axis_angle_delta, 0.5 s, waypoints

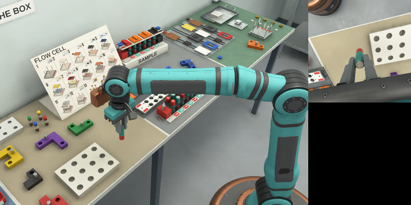R 454 537 166, -1 0 -100, -30 96 0, 20. Camera -273 859 1030, 62 -40 -68, -51 -86 3

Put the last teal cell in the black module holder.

position: 7.1 -20.9 0.1; rotation: -0.68 -0.73 0.05 0.3; gripper: 1.2
